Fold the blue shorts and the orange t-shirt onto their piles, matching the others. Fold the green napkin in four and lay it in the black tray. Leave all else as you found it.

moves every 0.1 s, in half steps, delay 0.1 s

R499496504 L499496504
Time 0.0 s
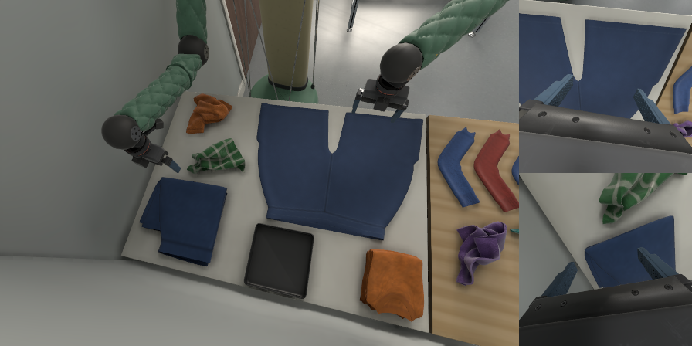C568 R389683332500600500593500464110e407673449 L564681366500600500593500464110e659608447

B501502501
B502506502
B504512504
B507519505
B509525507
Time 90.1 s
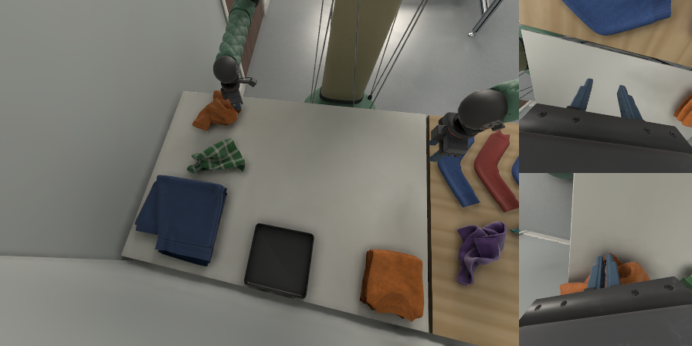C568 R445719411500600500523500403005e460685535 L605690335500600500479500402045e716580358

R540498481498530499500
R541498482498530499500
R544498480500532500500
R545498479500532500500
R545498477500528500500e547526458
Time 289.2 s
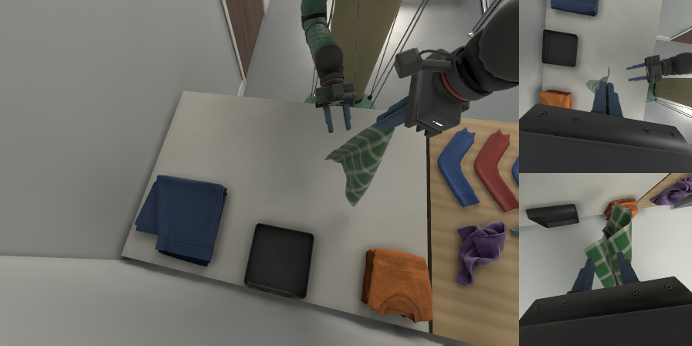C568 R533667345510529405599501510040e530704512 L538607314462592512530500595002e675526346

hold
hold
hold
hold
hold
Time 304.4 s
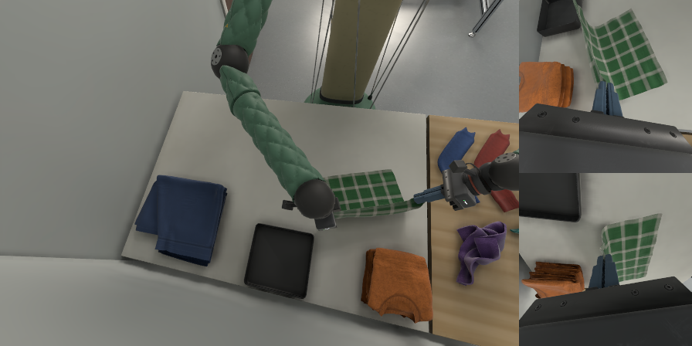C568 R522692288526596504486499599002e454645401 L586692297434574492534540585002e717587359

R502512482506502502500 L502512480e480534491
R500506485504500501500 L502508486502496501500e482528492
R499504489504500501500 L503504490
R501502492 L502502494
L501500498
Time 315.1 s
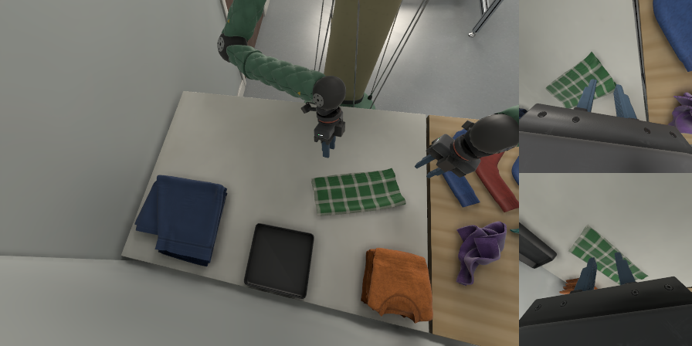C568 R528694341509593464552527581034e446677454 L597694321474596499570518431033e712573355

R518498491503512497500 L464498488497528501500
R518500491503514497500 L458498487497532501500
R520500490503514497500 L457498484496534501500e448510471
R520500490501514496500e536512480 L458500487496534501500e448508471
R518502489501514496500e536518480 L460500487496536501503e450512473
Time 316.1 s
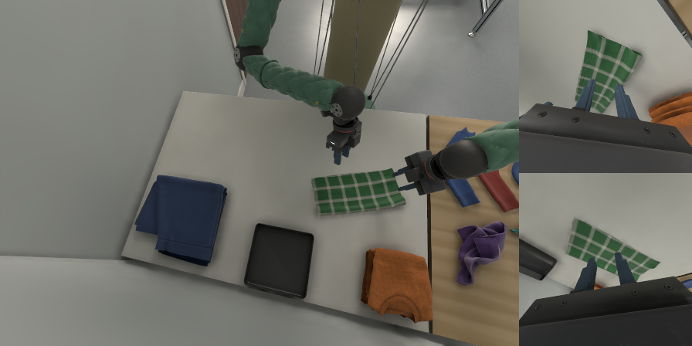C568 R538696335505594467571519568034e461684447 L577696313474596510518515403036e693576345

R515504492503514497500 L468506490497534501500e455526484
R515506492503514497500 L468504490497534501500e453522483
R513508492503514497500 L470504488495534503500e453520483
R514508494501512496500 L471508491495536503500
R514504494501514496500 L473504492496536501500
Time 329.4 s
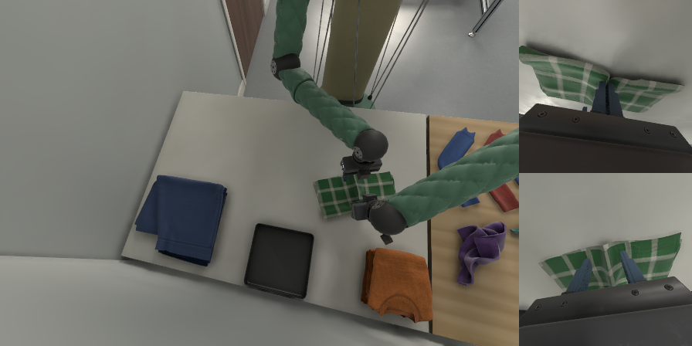C568 R551717326500600494599500511052e496692440 L554718303495592540401499490003e651605338

R499496496508500501500 L499494502508500501500e472516502
R499496496 L499494502506500502500
R498498499504500501500 L499496502504500499500
R497498501502500501500 L499498504503500499500
hold
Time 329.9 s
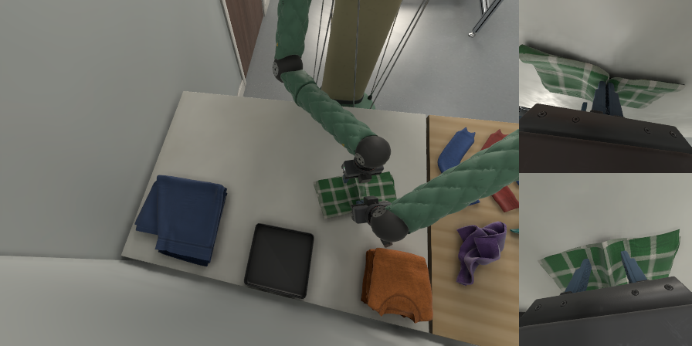C568 R551717324500600500599500511055e498691436 L554718303495588547401500490003e649607338

hold
hold
R499500502
R499506502500500500497
R499510504
R499512504
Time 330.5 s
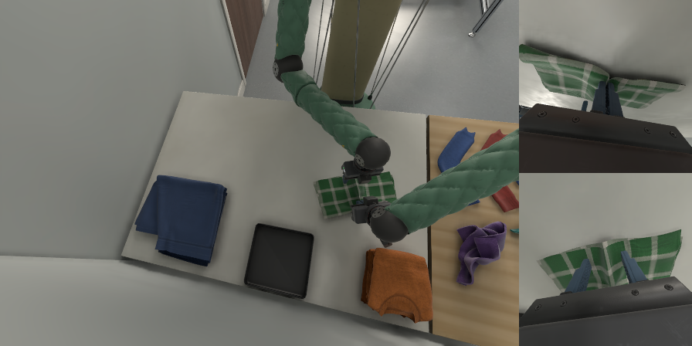C568 R551718324500600500599500511055e498691436 L554718303495588547401500490003e649607338

R499514504
R499514504
R499510504
R497506501498500499497
hold
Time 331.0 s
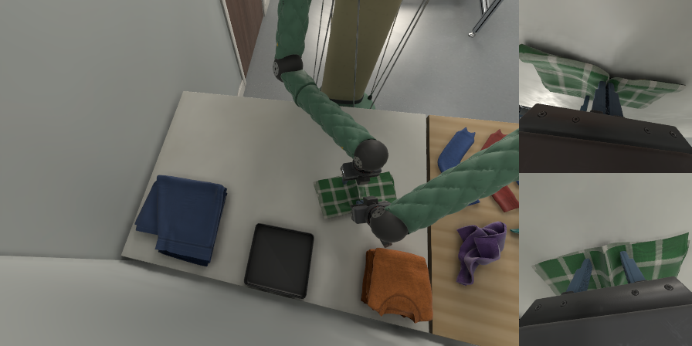C568 R551722325500600500599500511049e498692437 L554718303495588547401500490003e649607338

R499500502500500500500
R499500502500500500493
hold
hold
hold
R499500504500500500494
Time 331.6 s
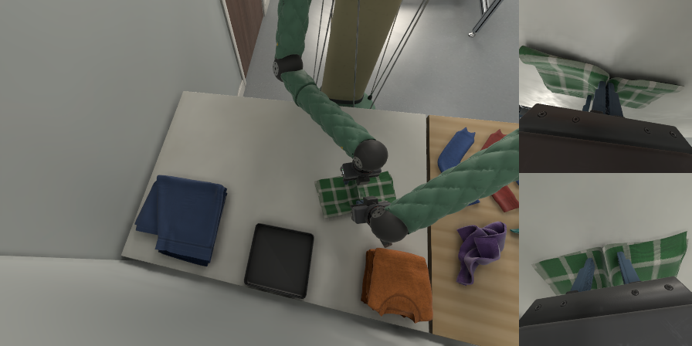C568 R551722324500600500599500511042e498692437 L554718303495588547401500490003e649607338

hold
R497500501500500500494
L499496502
R499500502500500500494
hold
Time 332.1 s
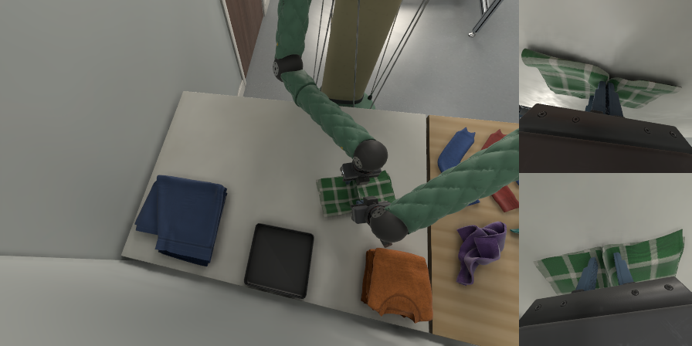C568 R551722324500600500599500511025e498692437 L554718303495588547401500490003e649607338

R499500504500500500493
hold
R499500504500500500495
hold
R497500501500500500496
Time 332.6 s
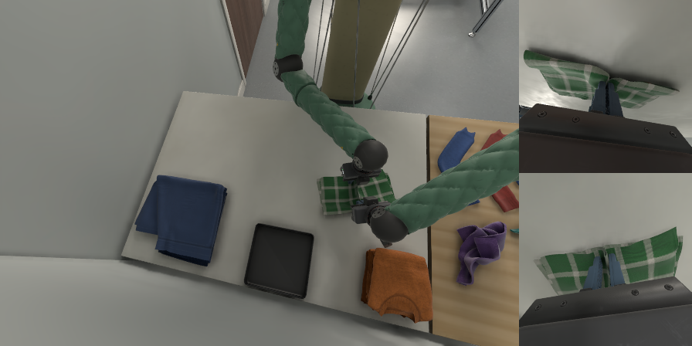C568 R551722325500600500599500511014e498692437 L554718303495588547401500490003e649607338

hold
R499500502500500500497
hold
R499500504500500500495
hold
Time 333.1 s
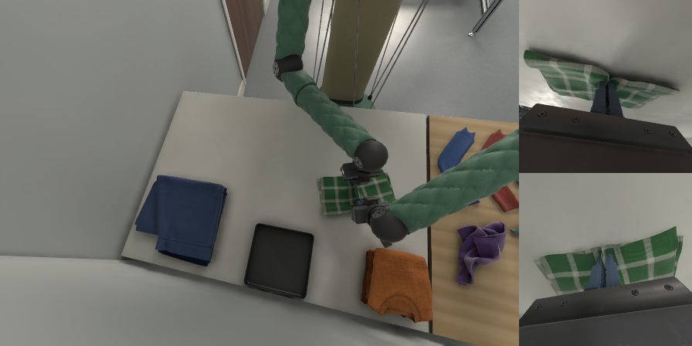C568 R551722324500600500599500511003e498691437 L554718303495588547401500490003e649607338

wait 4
R497496503 L499494502
R497492503498500499500 L499492502
R499488502 L499488504498500499500
R499484502498500499500 L499486504
R499478502496500499500 L499482502496500501500
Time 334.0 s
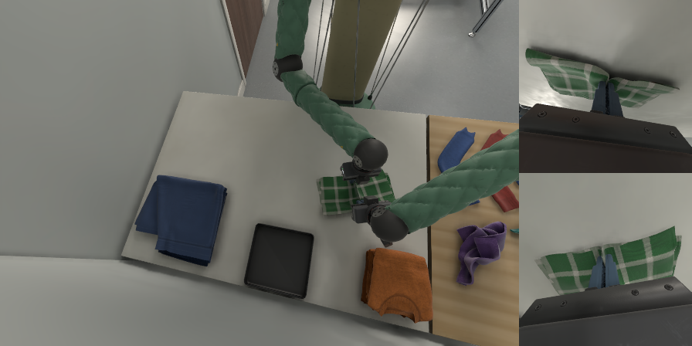C568 R551721325500600499599500511003e498692437 L554717303495588547401500490003e650606338

R499476502 L499480502
R499472502496500501500 L499476504496500499500
R499470502494500500500 L499474504494500498500
R497466501494500500500 L499470502494500498500e495484496
R497464501494500498500 L499466502494498500500e495482494
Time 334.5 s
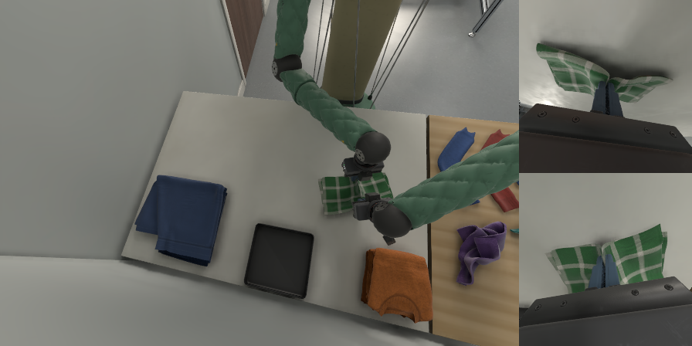C568 R551715325500600495599500511003e497691437 L554711303495590543401500490003e652602338

R497460501496496499500 L497464501494496500500
R497460501496494501500 L499462502496494501500
R497456501496492501500 L501460503496494501500
R497456501496492501500 L501460503496492501500
R496456499496492501500 L499458502496492501500
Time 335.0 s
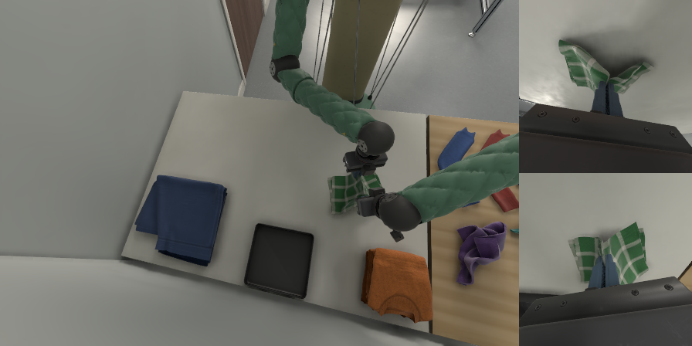C568 R551704324501600491599501515003e495690436 L554702303493592538401499485003e657595337

R494456498496492501500 L502456501496492501500e505482497
R494458500496492501500 L502458501497492501500e501480496
R494458500496492501500 L500460500497492501500
R492462499495492503500 L499462502496492501500
R490462499495492503500 L500464500496492501500
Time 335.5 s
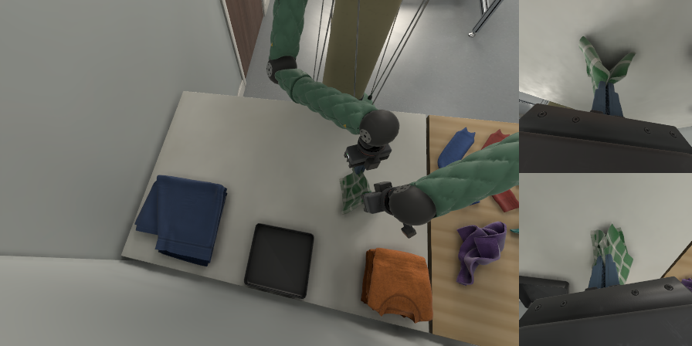C568 R550694324501599487597502522003e492688433 L554692302490593534402497478003e662588336

R487466496497488503500 L496466499497488503500
R483468493499484504500 L490466497496484505500
R476466488498482506500 L485468493496482505500
R471468486498482506500 L482468490498482506500
R464468482496480505500 L477468486498482506500e487498496
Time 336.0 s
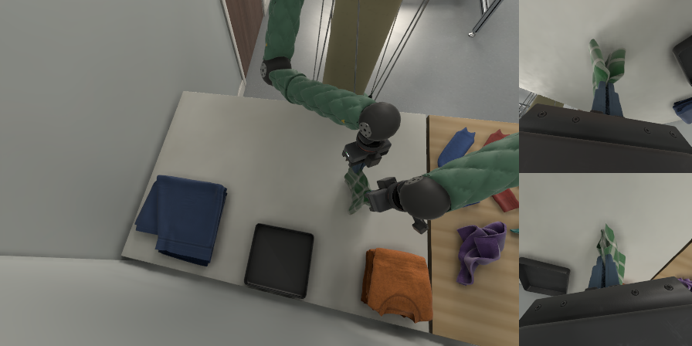C568 R545685321498599484594507535003e487684428 L552684301482594529406493466003e667584337

R462470480497480503500 L476470484498482506500e483496495
R457472476496482505500e464468474 L471472485498482506500
R456476473498482506500e462462475 L472474483496480505500
R457480476496482505500 L471480485496480505500
R455488477496480505500 L473488485496480505500
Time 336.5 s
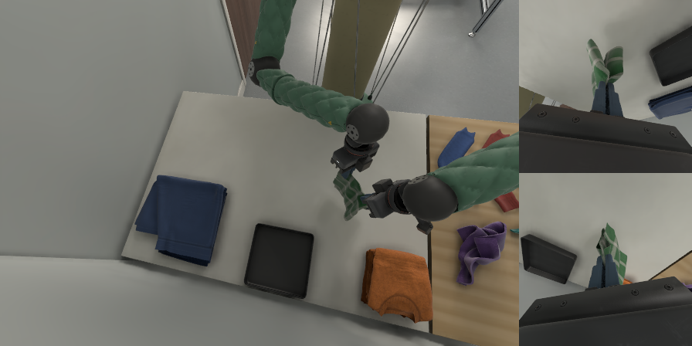C568 R535679315496598482586512550003e477677423 L546677296473593524414488450003e667580336

R452488472494476505500 L469488484496476505500
R448490471494474505500 L464490482494472506500
R446490470494472505500 L461492485492472506500
R441490467492472506500 L456492486492472504500
R438492465492472506500 L452490485494472505500
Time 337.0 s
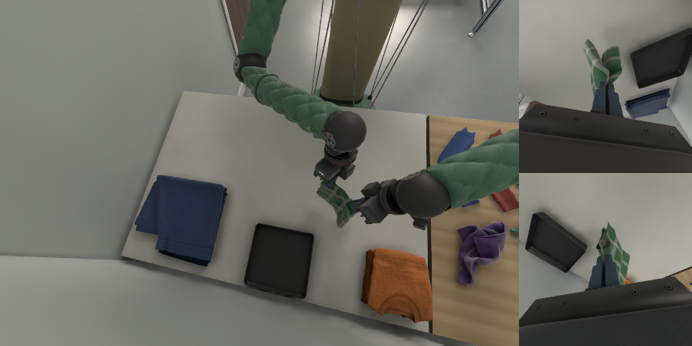C568 R522677307497597477571519568003e465670421 L537675291464592512428481433003e665580336

R438492465492472504500 L450492484494472506500e456502492
R438492464494472505500 L453492483492472506500
R438494464494472506500 L451492482492472506500
R439492462492472506500 L452494480492472504500
R443494463492472504500 L454494481492474504500
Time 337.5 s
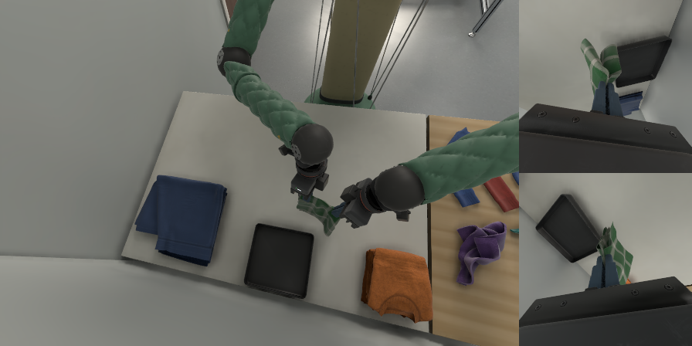C568 R505676297499595470551526582003e452662421 L524674286458591497449474418003e656576334

R448494465492474504500 L456494480492474506500e445498495
R450496465492478504500e485476487 L460494481492476506500e445500495
R455496465492480504500e490484484 L462494480492480504500e442504496
R460498466492484504500 L466500481493484502500
R464494468491488503500 L469494478493486502500
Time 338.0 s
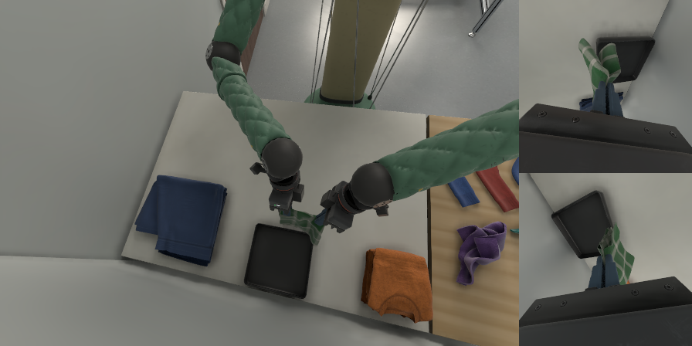C568 R491676287502594465532533589003e444656421 L512674280457589482468467411003e645572333

R471498472491488501500 L473498481493488502500
R476498476493490502500 L478498483493490502500
R478496478495492503500 L479498487493492502500
R483498482495492503500 L485498487495492503500
R488496486496494501500 L487498489495494503500
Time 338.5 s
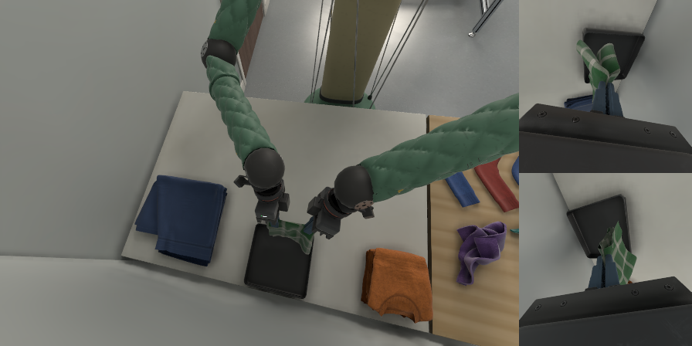C568 R483676279504591460523538589003e442653420 L505674275458587473477461411003e636572333

R491496489497496501500 L490498493496496501500
R494498494497496501500 L493496496497496501500e470514501
R497496497 L498496499
hold
hold
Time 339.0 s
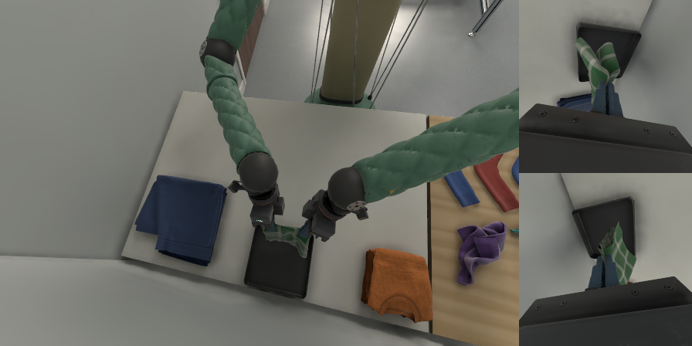C568 R481677277505590458519541589003e441652419 L502675273458586470481459411003e632571333

hold
hold
hold
R504496501 L504496501
R506496502 L506496502
R506496502
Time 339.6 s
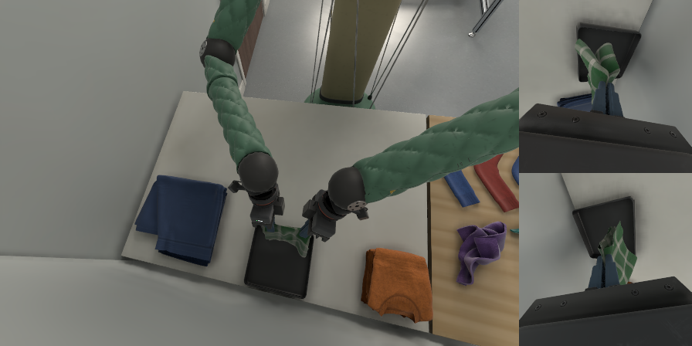C568 R481676277505590458519541589003e441652419 L502675273458586470481459411003e632571333

L505496504
hold
hold
hold
R501496496 L501496498498500499500
R499496491497500501500 L498496493496500501500
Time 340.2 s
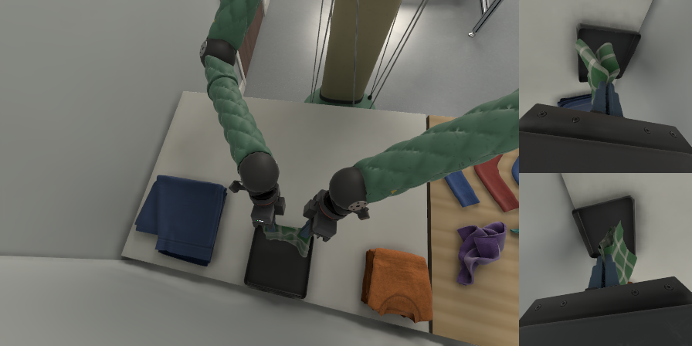C568 R481676277505590458519541589003e441652419 L503675273458586470481459411003e633571333

R497496484493500502500 L496496486494500500500
R494496479491500501500 L493498481491500501500
R491498474489500503500 L490498474491500503500
R489498467487500502500 L489498469489500503500
R489500463486500504500 L488500465486500504500
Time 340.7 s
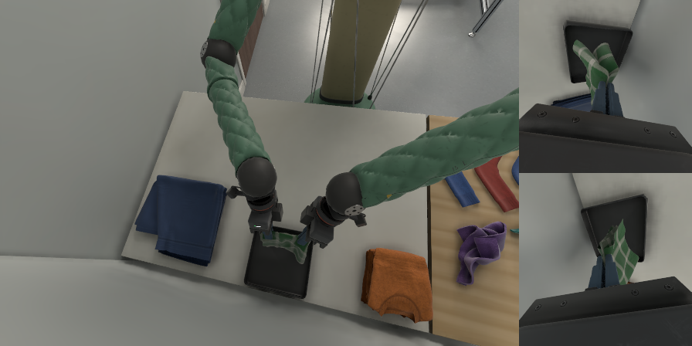C568 R479677271504587452518547586003e442652418 L500675267457583465481453414003e630573333

R487500460484500503500 L489502463484500503500e459530504
R487502460484500503500 L491504462484498503500e458528506
R487502460484500503500 L489502463484498503500
R489502461484500503500 L491506463484500503500
R491508462486500504500 L493508464484500503500
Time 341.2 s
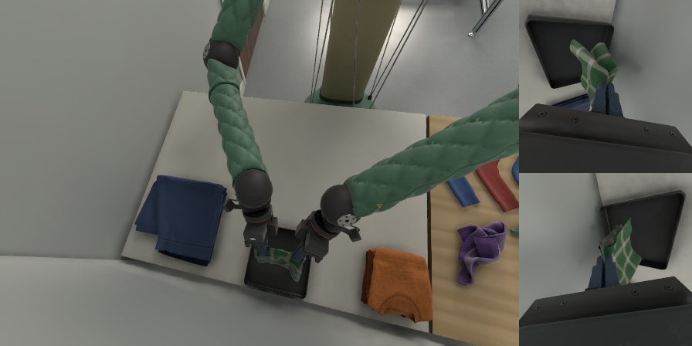C568 R475678260502580441517558579003e445651416 L496676256455576454483442421003e624576334

R493508462486500504500 L494510465486500504500
R493510462486500504500 L494512467487500502500
R493512464487500502500 L494512467489500503500
R493510468489500503500 L494514473489500503500
R495508475489500503500 L497512478489500503500
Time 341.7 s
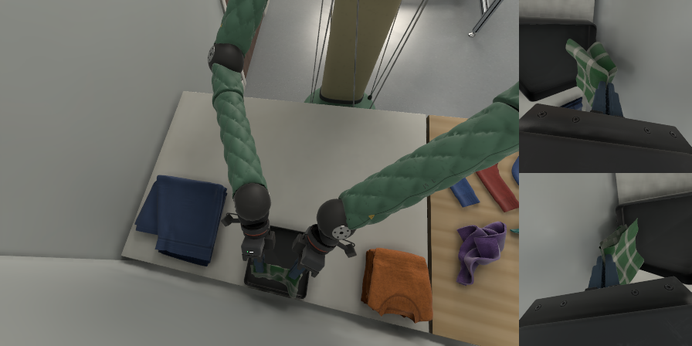C568 R472682249500573432515567572003e449651412 L494680246453569446484433428003e619584335

R498506480491500501500 L499510485491500501500
R498506487493500502500 L503506490
R499502489 L504502495496498501500
L504502501
R502496501
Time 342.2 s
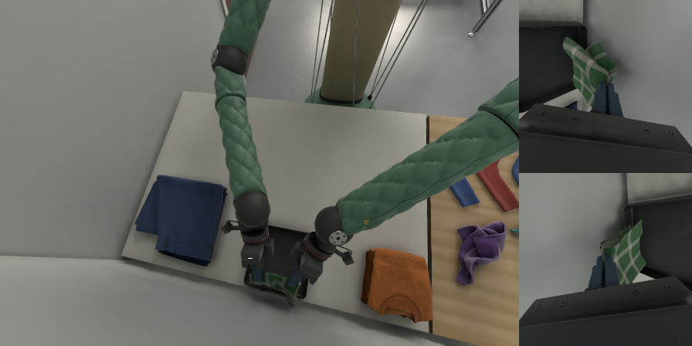C568 R471684244499569428514572568003e451652411 L492683241452565441485428432003e616589336

hold
hold
hold
hold
hold
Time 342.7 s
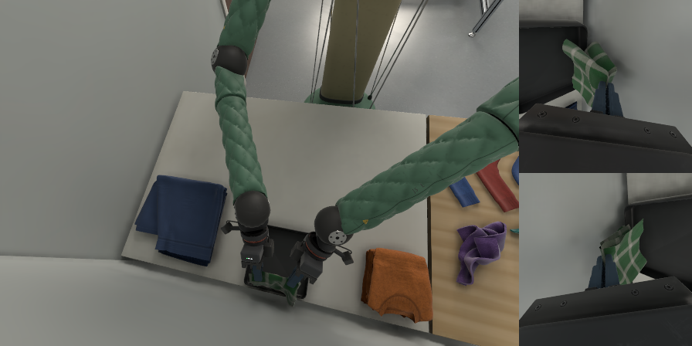C568 R471684245499569428514572568003e451652411 L492683241452565441485428432003e616590336

hold
hold
hold
hold
hold
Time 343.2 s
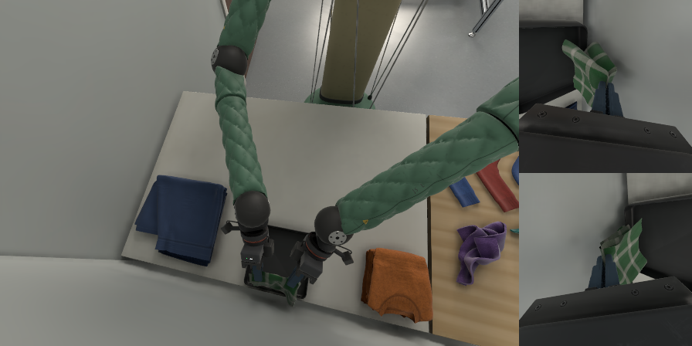C568 R471684245499569428514572568003e451652411 L492683241452565441485428432003e616590336

hold
hold
hold
hold
R504498501 L505500506
R502502501 L505504504
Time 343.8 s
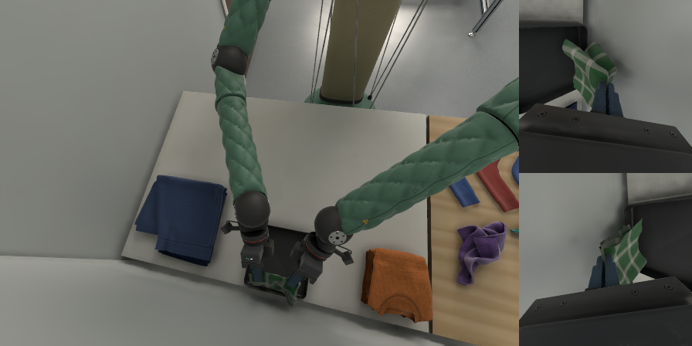C568 R471684245499569428514572568003e451652411 L492683241452565441485428432003e616590336

R502508501 L505510506
R502510501 L503512505e463516509
R504512501 L502514507e463518509
R503514505 L504514508e470526509
R505514512 L507518517
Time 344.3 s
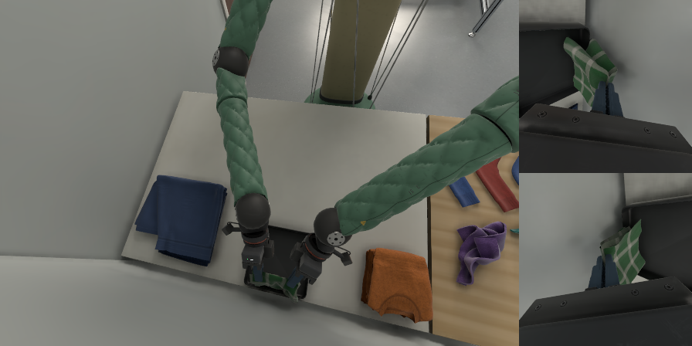C568 R471688244499569428514572568003e452653410 L492686241452565441485428432003e614591337

R508516521 L509520524
R509516526 L510518528
R506518527 L510520528
R507516525 L510520528502500501500
R507518525503500499500 L507520530
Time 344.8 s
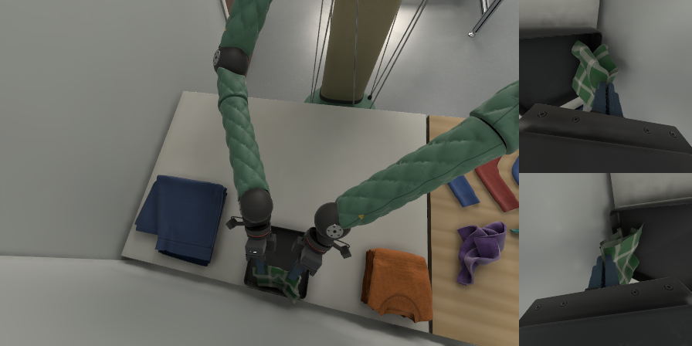C568 R472693249499569428514572568003e451657415 L493692246452565441485428432003e617596337

R507520525 L508518528503500499500
R507516525 L508520528
R509516524502500501500 L509518526502500501500
R507518523 L509520526502500501500
R507518523503500499500 L509520526503500499500
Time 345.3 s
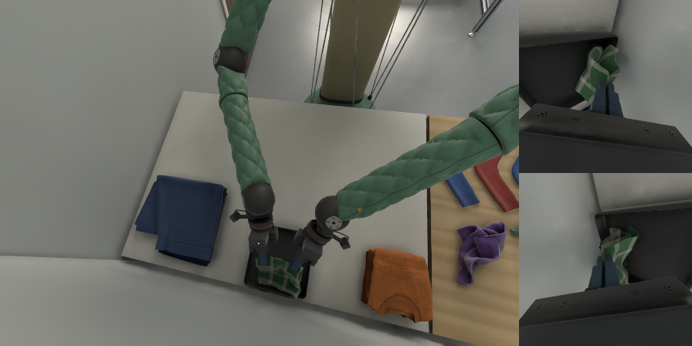C568 R473698255499570429515571569003e450660420 L495697252452566442485429431003e621600337

R505518523 L507520523503500499500e481514508
R505520523502500501500 L507520523e477516505
R505522523502500501500 L507522525502500501500e481520507
R507522523 L509524526e485524508
R507518523503500499500 L509522526503500499500e485524508
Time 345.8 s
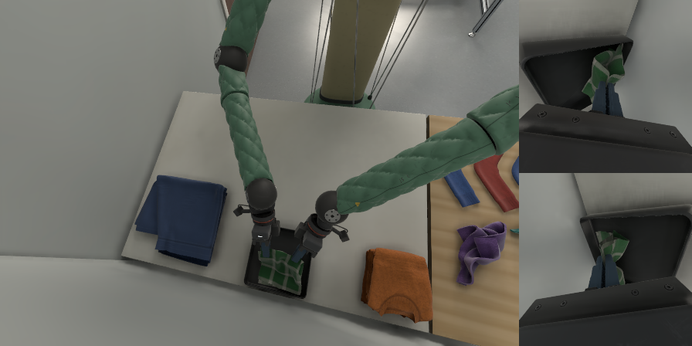C568 R474705261499572430515569571003e449663424 L496703258453568444485431429003e622603338

R507518523 L507522525504500499500
R507520523502500501500 L507520523
R507520523502500501500 L507518523
R507518523 L507520525
R505518523 L506520527502500501500
